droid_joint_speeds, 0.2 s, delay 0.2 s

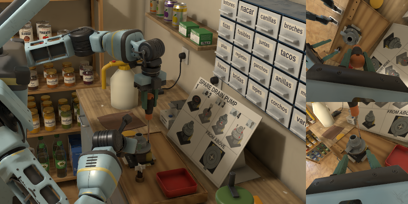R joints 40 43 -46 129 -138 54 16, 426 -75 156, 55 65 -53, 76 -65 0, 55. L joints 109 4 -93 61 -78 95 -15, 520 4 266, -1 1 -100, 95 30 -1, 33. Torso joints 517. Base. Camera 79 -1225 877, 32 85 -42, 94 -33 3

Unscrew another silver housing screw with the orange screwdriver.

[0.00, 0.00, 0.00, 0.00, 0.00, 0.00, 0.00, 0.50, 0.05, -0.03, -0.10, -0.01, 0.10, -0.05, 2.16, 1.00, 0.000, 0.000, 0.000, 0.00]
